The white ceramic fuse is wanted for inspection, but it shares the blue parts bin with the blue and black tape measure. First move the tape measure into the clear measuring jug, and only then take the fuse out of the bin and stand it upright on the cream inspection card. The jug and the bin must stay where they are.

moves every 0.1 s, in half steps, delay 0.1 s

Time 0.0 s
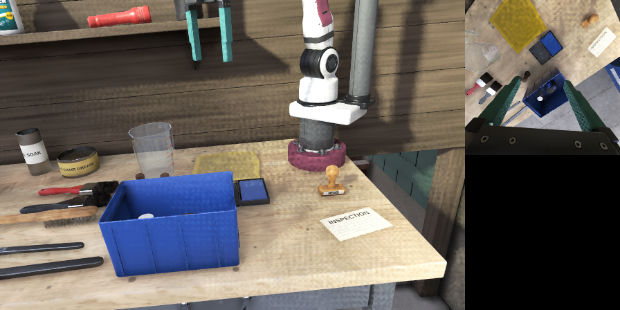C524 R488521424500600500573500431080

hold
R498504493499504502500
R496512482500510503500
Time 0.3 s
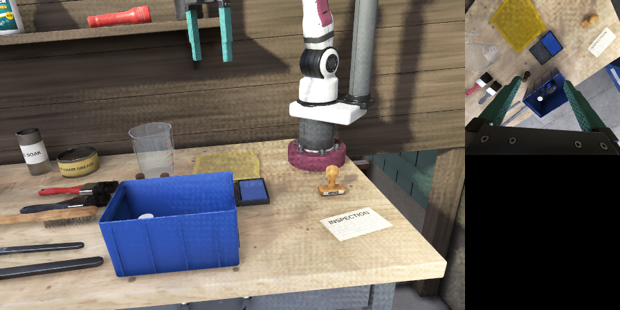C524 R488522424500600500573500431080

R492522467499516504500
R488530452498524509496
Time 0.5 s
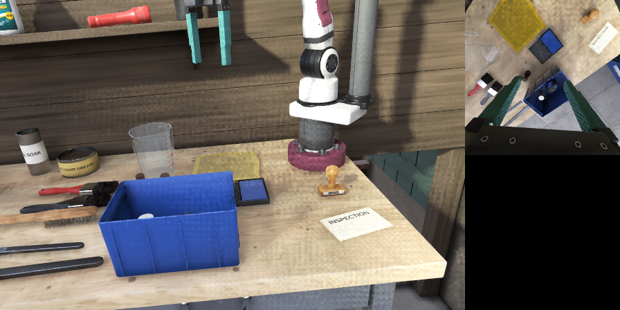C524 R487523421499600500569501428080

R486536445497530510500
R485540439496532509494
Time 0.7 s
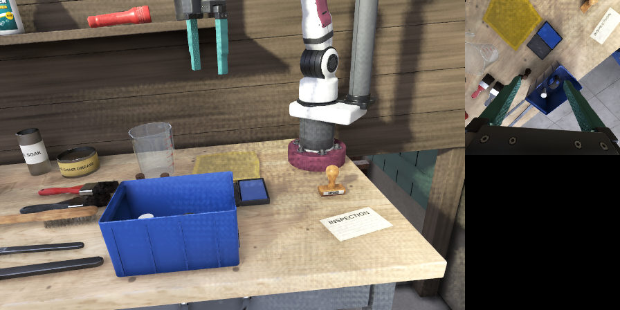C524 R486527416495600500562503421076

R484542437496532509500
R483544435495532511500
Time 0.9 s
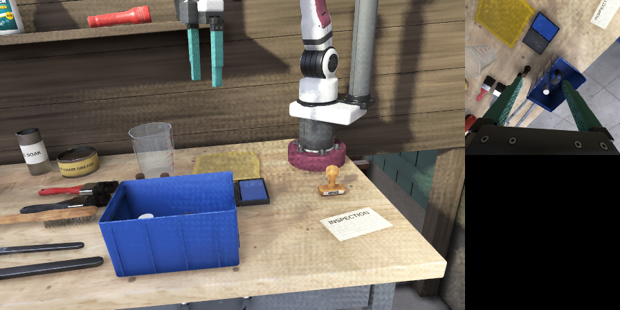C524 R484531409492600500552504415073

R482548437493532512500
R482552437492534511496
